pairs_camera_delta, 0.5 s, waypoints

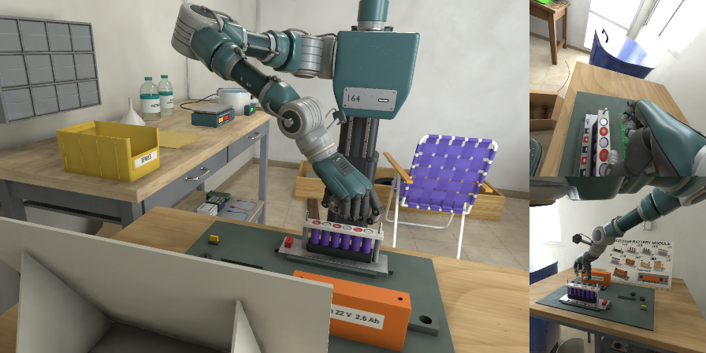R 169 84 702, 8 88 48, 72 28 -64, 34, tips 15 13 109, 15 80 111, 6 43 74, -10 41 66, -21 39 60. Base. Camera 1250, 4 -94 -35

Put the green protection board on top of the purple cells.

position x=+12 y=+10 z=-18 rotation rx=-4.5 ry=+30.2 rz=+15.6 grip=+1 thumb thumb_x=+0 thumb_y=+0 thumb_z=+0 index index_x=+0 index_y=+0 index_z=-1 middle middle_x=+0 middle_y=+0 middle_z=-1 ring ring_x=+0 ring_y=+0 ring_z=-1 little little_x=+0 little_y=+0 little_z=+0 | base forward=+0 left=+0 turn_left=+0.0
